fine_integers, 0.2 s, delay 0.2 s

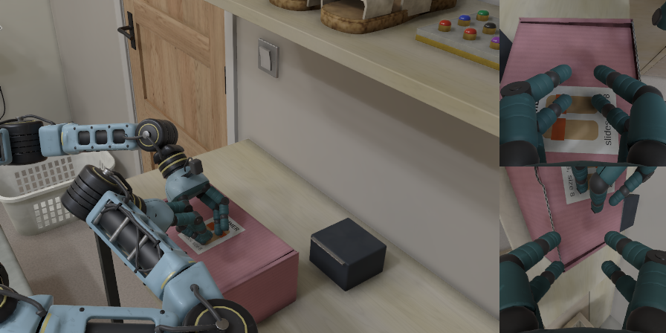R 433 -116 1102, 68 -8 -73, 73 -9 68, 43, tips 19 -30 131, 19 30 131, -19 30 131, -19 -30 131. L 516 -69 1057, 3 -77 -64, -100 -1 -3, 21, tips 18 19 131, 19 -19 131, -19 -20 131, -19 18 131. Base. Camera 34 -775 1741, 54 66 -53, 77 -63 0
43294,-11605,110162,18710,16639,6540,4348,1850,-2978,13128,1857,2990,13086,-1857,2970,13075,-1857,-2965,13089,51631,-6934,105667,17056,-17154,8318,2144,1840,1866,13092,1857,-1897,13138,-1857,-2026,13072,-1857,1795,13091,0,0,0

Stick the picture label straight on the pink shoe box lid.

43476,-11620,110066,18722,16644,6533,4374,1849,-3017,13110,1857,3023,13077,-1857,3003,13066,-1857,-3027,13069,51854,-3875,106985,17065,-17172,8240,2131,1841,1885,13098,1857,-1867,13149,-1857,-1897,13168,-1857,1896,13132,-3,-7,-3
